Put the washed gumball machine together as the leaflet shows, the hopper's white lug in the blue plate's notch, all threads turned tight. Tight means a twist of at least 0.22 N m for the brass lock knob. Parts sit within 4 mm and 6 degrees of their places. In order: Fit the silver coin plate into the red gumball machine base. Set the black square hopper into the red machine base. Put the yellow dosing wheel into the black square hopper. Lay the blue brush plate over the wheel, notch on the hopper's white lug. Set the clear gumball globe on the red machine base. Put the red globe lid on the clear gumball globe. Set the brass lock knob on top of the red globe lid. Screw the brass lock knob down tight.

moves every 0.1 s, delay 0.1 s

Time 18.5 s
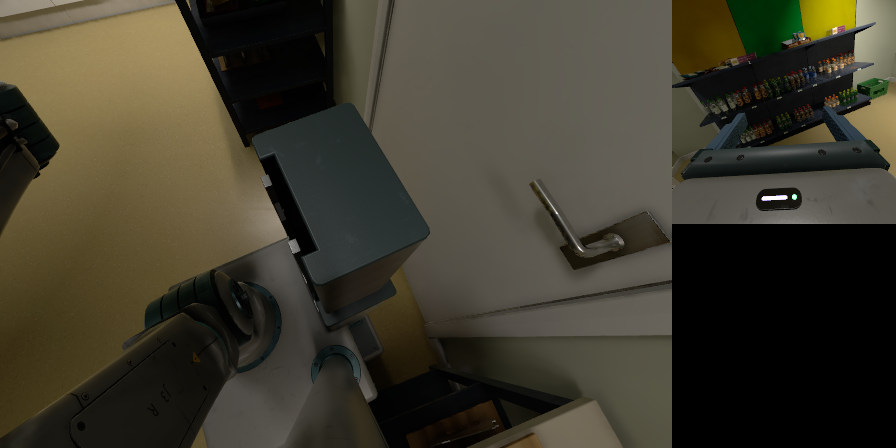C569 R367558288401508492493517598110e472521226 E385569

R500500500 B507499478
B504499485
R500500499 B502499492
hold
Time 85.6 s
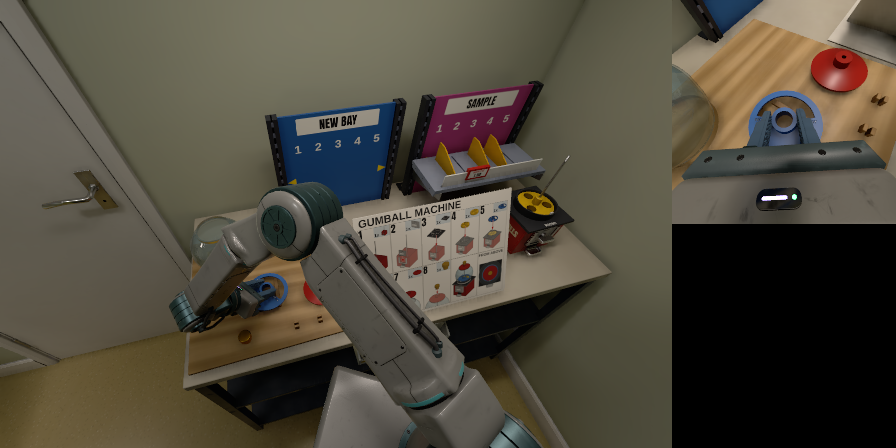C549 R455679352544567560581500441035e490574320 E515549

R517463515500494500500
R523460520500493500500
R526458524500492500500e539463498
R527458525500491500500
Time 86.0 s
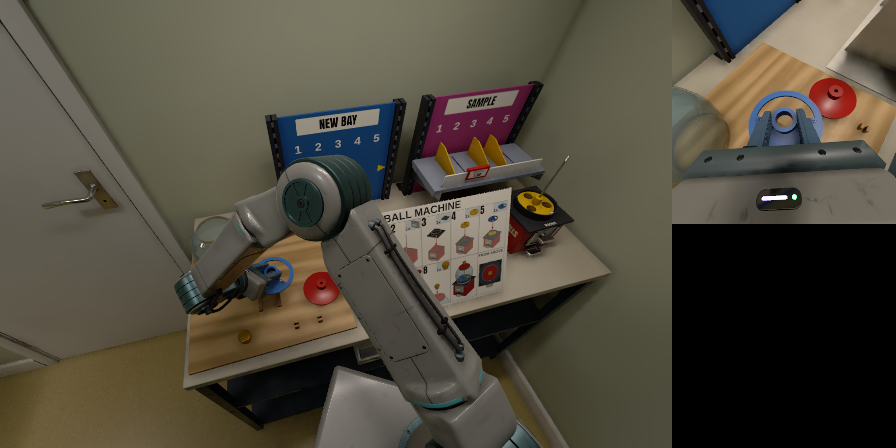C549 R463661360538567564586500449035e503559319 E515549

R527458525500491500500
R527458525500491499500
R528458525500491499500
R531460525501491500500
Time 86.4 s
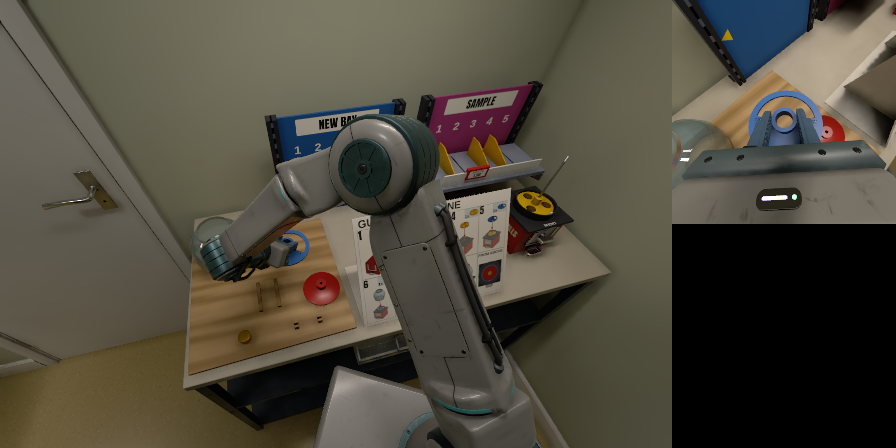C549 R472646369530567568592500460035e520544314 E515549

R535463524501491500500
R537466523500491500500
R540470523500491500500
R543473522500492500500
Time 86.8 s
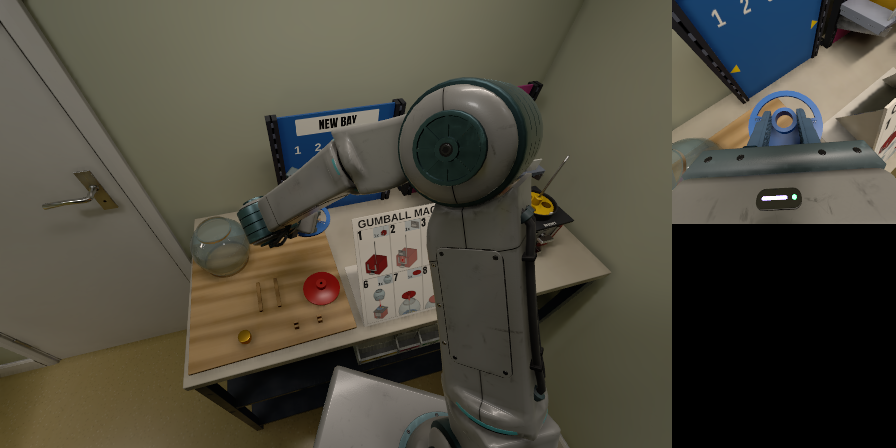C549 R487631379521567571596500472035e535533303 E515549

R546477521501493500500
R547480520501494500500
R550485519500494500500
R551488518500494500500
